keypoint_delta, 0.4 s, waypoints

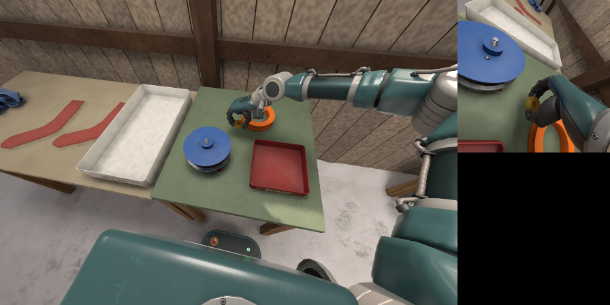R 39 465 419, -1 100 0, -89 -1 45, 29, tips 15 26 124, 24 68 125, 6 72 125, -10 43 56, -22 42 51. Base. Camera 1383, 0 85 52, 100 0 0

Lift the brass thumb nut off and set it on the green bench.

R499554500486499505514500495t502522493i499492498m500487495r500499500l501500500 B500500500
